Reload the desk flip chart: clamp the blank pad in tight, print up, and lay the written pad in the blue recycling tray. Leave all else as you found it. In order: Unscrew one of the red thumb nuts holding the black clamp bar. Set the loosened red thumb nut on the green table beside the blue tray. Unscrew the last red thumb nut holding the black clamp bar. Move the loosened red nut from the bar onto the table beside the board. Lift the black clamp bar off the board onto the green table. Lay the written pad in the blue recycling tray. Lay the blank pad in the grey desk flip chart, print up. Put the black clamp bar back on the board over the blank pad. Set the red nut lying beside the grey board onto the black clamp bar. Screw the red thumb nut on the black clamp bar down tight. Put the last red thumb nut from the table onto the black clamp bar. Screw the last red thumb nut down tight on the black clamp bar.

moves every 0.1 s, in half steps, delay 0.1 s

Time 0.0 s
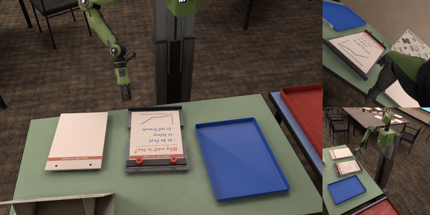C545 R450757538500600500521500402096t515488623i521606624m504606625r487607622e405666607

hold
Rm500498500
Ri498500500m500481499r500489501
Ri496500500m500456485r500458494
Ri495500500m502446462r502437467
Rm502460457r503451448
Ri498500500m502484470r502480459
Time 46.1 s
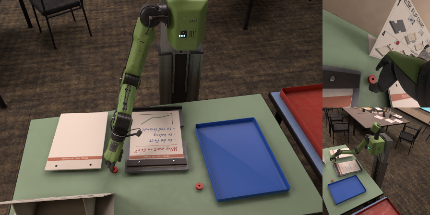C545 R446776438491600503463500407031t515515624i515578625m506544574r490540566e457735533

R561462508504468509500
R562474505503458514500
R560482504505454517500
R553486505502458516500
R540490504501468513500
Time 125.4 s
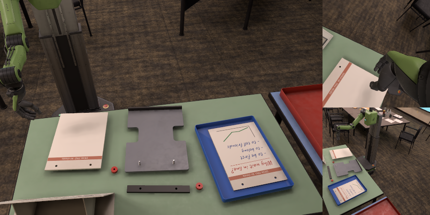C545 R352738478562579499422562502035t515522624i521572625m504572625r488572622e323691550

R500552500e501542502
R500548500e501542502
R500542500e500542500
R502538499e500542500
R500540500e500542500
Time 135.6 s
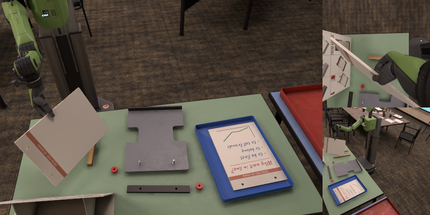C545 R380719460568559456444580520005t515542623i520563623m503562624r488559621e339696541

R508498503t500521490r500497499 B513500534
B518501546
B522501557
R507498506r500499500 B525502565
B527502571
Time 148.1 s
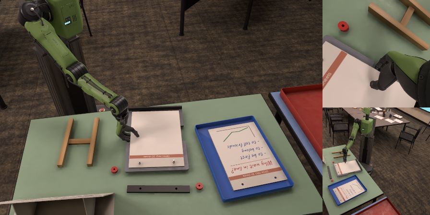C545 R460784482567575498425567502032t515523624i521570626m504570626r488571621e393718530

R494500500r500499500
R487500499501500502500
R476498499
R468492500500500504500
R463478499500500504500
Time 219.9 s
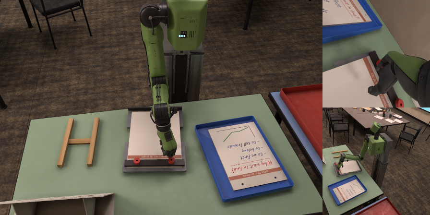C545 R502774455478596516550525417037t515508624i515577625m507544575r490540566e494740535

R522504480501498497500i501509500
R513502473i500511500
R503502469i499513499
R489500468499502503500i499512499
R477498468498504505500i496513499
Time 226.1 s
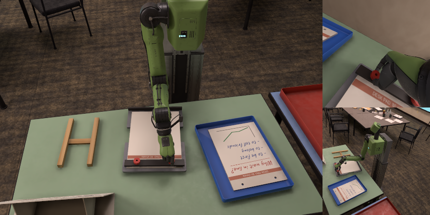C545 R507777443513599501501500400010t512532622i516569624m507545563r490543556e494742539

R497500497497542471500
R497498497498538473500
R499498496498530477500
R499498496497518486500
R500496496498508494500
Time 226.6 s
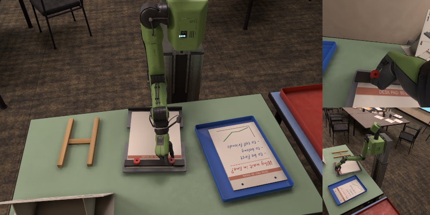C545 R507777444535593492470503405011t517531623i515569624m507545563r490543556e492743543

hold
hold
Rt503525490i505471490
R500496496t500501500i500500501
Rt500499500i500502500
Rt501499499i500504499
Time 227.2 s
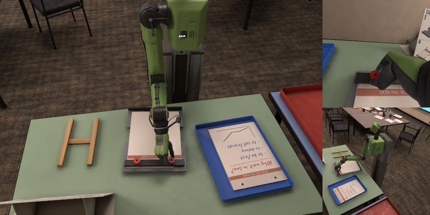C545 R507777443536593491468503405014t517528624i515569625m507545563r490543556e492743544

Rt501499499i500504500
Rt500493500i500506501m500499503r500499502
Rt498492501i500503501m500499506r500499505
Ri500500501m500500506r500499505
R502500499501494504500t498498501m499500506r500499506
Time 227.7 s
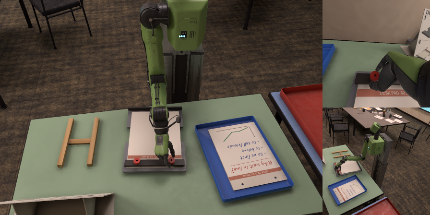C545 R507777443536593490468503405024t516520624i515575625m507543567r490542559e492743544

R504500499501482514500m499500505r500499505
R506500498502464527500m500500504r500499504
R507498497500446539500
R508498499498436544500
R509498501496434545500
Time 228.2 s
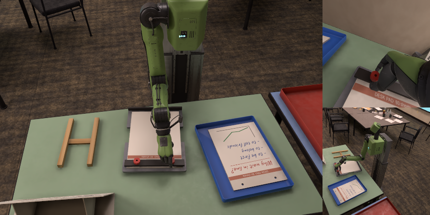C545 R507777443515599499499499400025t515519625i515574625m507544573r490540565e493742540

R507500502492432544500
R508500503490432545500
R508500503487432544500
R506502504487434544500
R504502505489440539500
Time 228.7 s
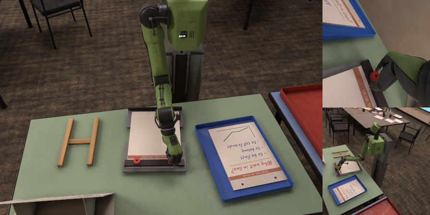C545 R507777443476596487559504419025t515519625i515574625m507544574r490540566e497741538

R503502503495454530500
R503502503497472519500t500506500i500494500
R503500501498488507500
R500500500500502500500t500505500i500494500
R497500499502512493500t500505500i500499500
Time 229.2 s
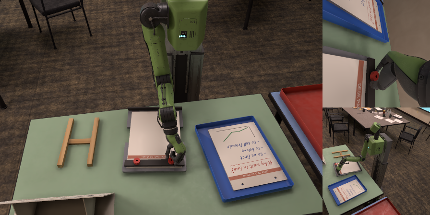C545 R508777443464589474578514439017t515524625i515570626m507544574r490540566e500741539

R497500499502524484500t500505500
R497498497504536477500t500501499i500497499
R497498497507540474500t503521493i504476492m500500499r500500499
R497498497509542473500t506540482i508458480m500500497r500500497
R497498497509542473500t509551470i511449467
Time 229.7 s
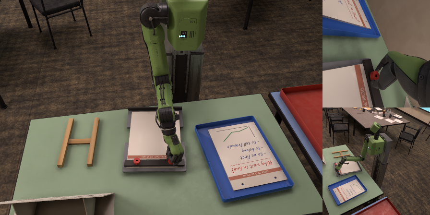C545 R507777443475596486560504420013t514528624i516568625m507544573r490540565e498741539

R497498499509542473500m500500497r500500497
R497498499509542473500m500500497r500500497
R499498496507542474500t508547471i511448467m500500497
R498498494504542473500t508545473i512446467m500500497r500500497
R498498494502542473500
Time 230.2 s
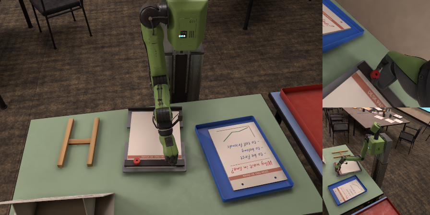C545 R507777444498600500524501403010t515532623i515570624m507544568r490540560e495741538

R498498494502542471500m500500497r500501497
R496498495502542471500
R496498495499542470500m500500497
R496498495497542471500m500501498r500501499
R497498497496536474500
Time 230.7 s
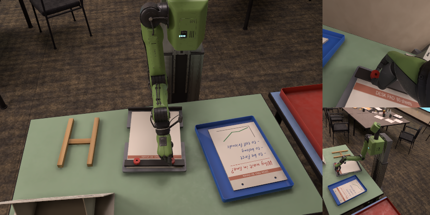C545 R507777444524597498485501401010t515532623i514570624m507544564r490541557e493742541

R497498497496528480500
R498498494497518486500
hold
hold
Rt506536482i509457479r500501500
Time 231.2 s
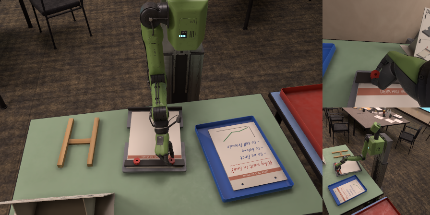C545 R507777444536593491468503405011t514532623i515570624m507545563r490542556e492743544

Rt502513496i503484496
Rt500499500i500501500r500499500
R501498497500500500500t500499499i500504500r500499500
Rt500500499i499505500
Rt501499499i500505500
Rt501492501i500504501m500499505r500499504
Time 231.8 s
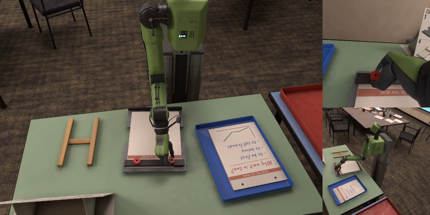C545 R507777443536593491467503405017t514527623i515572624m507545563r490542556e492743544

Rt501491501i500501501m500498507r500499505
R500500500501498502500t501493501i500499501m500498507r500499506
R502500499500486511500t500498500m499500506r500499506
R504500499502472521500t500501500
R506498498502456533500m500501503
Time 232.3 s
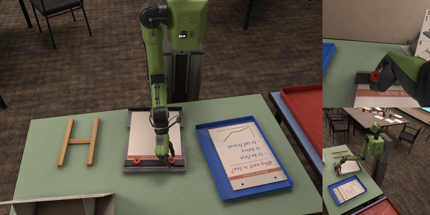C545 R507777443534594492472502404025t515518624i515574626m507543571r490540563e492743543

R507498497500442543500
R508498499496434545500
R509498501494432545500
R508500503492432544500
R506502504487432544500
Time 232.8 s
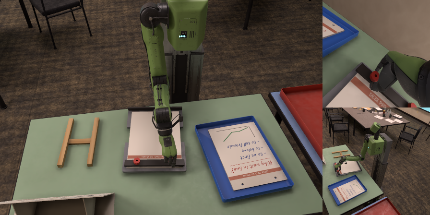C545 R507777443498600499525500403025t515519624i515574626m507544574r490540565e495741538

R506502504487432544500
R507502506486436542500
R504500505490448534500
R503500503494464524500t500503501i500495500
R502500499498480512500t500504501i500494500
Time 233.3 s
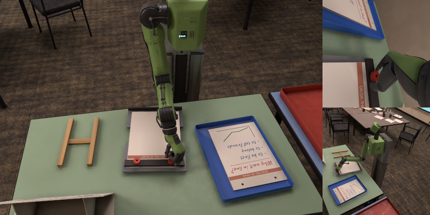C545 R508777443467591477573510433025t515519624i515574626m507544574r490540565e499741539

R500502500t500504500i500494500
R498500501500508496500t500506500i500493500
R498500501502518488500t500506500i500498500
R497500499505528481500
R497500497508538476500t501510497i502485496
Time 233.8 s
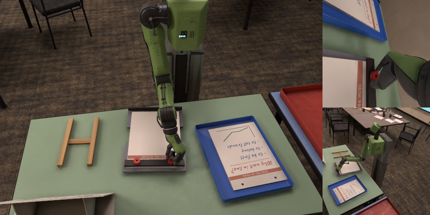C545 R508777443466591476575511434016t515526625i515569626m507544574r490540565e499741539

R497498497509542473500t504530488i506465486m500500497r500501498
R497498497509542473500t507546474i510451470r500500497
R495498498509542473500t509550469i512448465m500500497r500500497
R495498498509542473500t510551469m500500497r500500497
R494496496507542474500t512548470m500500497r500500497
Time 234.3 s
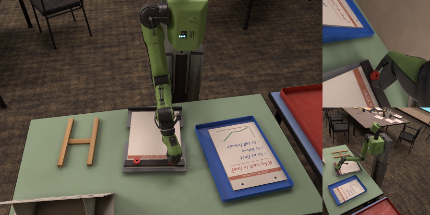C545 R507777443484598493547502412010t511530623i516567625m507544571r490540563e497741538

R495496493505542474500t513546472i512446465m500500497r500500497
R495498493504542473500i512445464m500500497r500501497
R493498494502542473500
R494498496502542471500i512446465m500500497r500501498
R494498496502544471500
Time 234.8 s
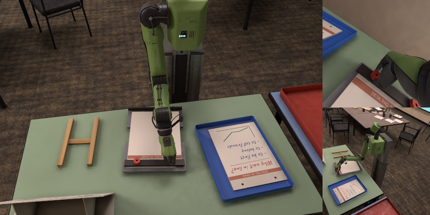C545 R507777443511599501505500400009t509532623i516569625m507544566r490541558e494742539

R492500497499542470500t516545472m500501497r500501498
R492500497497540471500
R492500497497534475500t519545472r500501499
R492500497497524482500
R494500496498514490500
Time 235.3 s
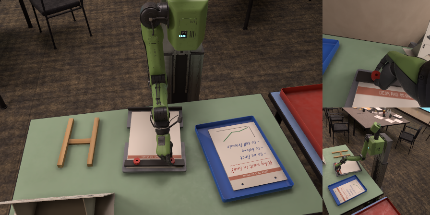C545 R508777443533594494473503404009t506533622i516569625m507545563r490543556e492743543

Rt521545471i512446465
hold
hold
Rt512526490i504468488
Rt499500500i500499500
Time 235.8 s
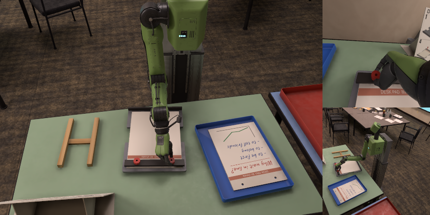C545 R508777443536593491468504405009t507533622i516569625m507545563r490543556e492743544

Rt499499500i500502500
R496500500t500499500i500504500
Rt501499499i500505500
Rt503492500i500507500m500499503r500499502
Rt507489501i500504500m500499506r500499505
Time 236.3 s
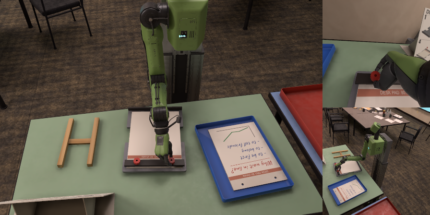C545 R507777443536593491468503405016t506528622i516573625m507545563r490543556e492743544

Rt507492502i499501500m500500506r500499505
R500500500500492506500t505497501i499498500m500500506r500499506
R502500499501480514500m500500505r500499505
R506498498501466525500m499500504r500499504
R507498497499450537500t501501500
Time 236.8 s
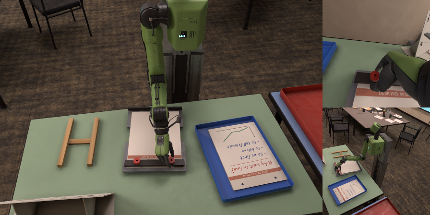C545 R507777443532595493474502403025t514519624i515575625m507544572r490541564e492743543

R508498499500440543500m500500501
R508498499498436544500r500500501
R509498501493436543500
R508500503489436543500
R506500504489442537500
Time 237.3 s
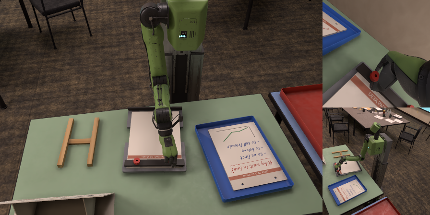C545 R507777443496600499528500404025t515520624i515574625m506544574r490540566e495741538

R505500502492456529500
R503500501494472517500t501504500i500496500
R503500501497488508500
Rt500504500i500496500
R500500500t500503500i500496500
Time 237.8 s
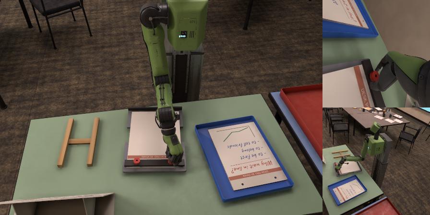C545 R507777443475596486559504419020t515522624i515572625m506544574r490540566e498741538

Rt500503500i500496500
Rt500503500i500496500
Rt500503500i500501500
Rt501507499i501491498
Rt503528490i505470489m500500498r500500497
Rt506545476i509454474m500500497
R500502500501504497500t507550470i504452467m500500497r500500497
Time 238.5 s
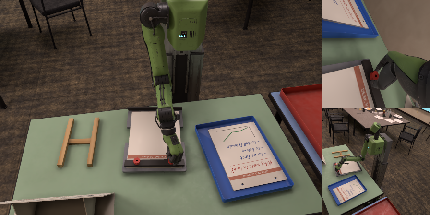C545 R507777443476596486559503419012t516528624i526565625m506544573r490540565e498741538

R501500502503512492500i499453468m500500497r500500497
R496498495505524485500t511548471i507452469m500500497r500500497
R493496492508536477500t513546472i508451469m500500497r500500497
R492496490509542473500t515546472m500500497r500500497
R490496491506544472500
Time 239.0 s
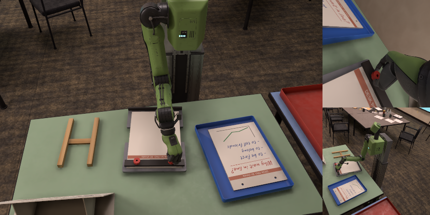C545 R508777444485599494545502411009t508531622i518568624m506544568r490540560e497741538

R488496492504546473500t519546472m500500497r500501498
R487496490504546473500
R486496493502546471500t522545472m500501497r500501498
R484498493501546470500
R484498493499546470500t525545472r500501499
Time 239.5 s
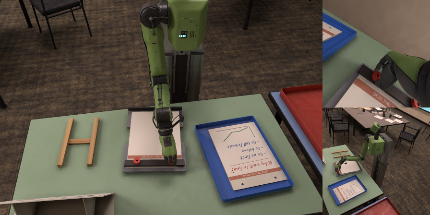C545 R509777444510599501507500400008t503533621i518567624m507544564r490541557e495741539

R483498496497546471500
R483500496498540473500
R485500495498532477500
R486500497496522484500t527543472i508451469r500501500
R485500495497512493500
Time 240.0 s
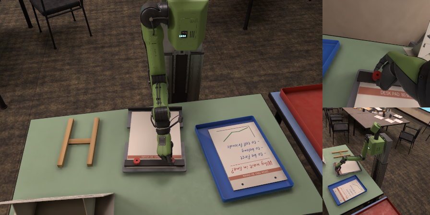C545 R509777443533594494473503404006t501535620i519567624m507545563r490542556e493743543

hold
hold
Rt516524492i501468487
Rt499500500i500499500
Rt500499500i500502500
R488500498t501499500i499504500
